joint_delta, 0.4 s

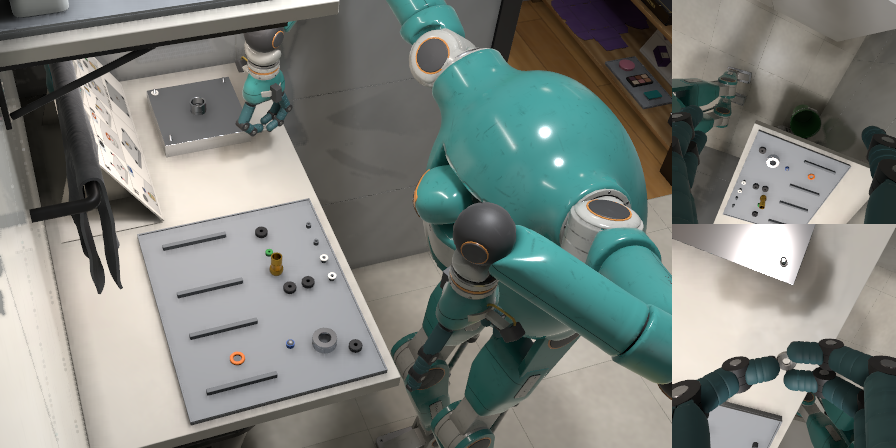R joints 55 115 -57 127 -79 67 13, 307 -428 78, -1 0 -100, -95 -30 1, 3, tips 0 -12 129, 12 10 131, -12 7 130. L joints 112 96 -64 115 -58 109 66, 339 320 319, -1 0 -100, 96 26 -1, 126, tips 0 75 145, 12 -74 147, -12 -74 147. Torso joints 468. Base. Camera 849 885 1350, -33 -59 -74, -90 42 6

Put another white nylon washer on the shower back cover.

R507547403326581471244497t500501500i500497499m500500500 L500500500500499500500500 B500500500
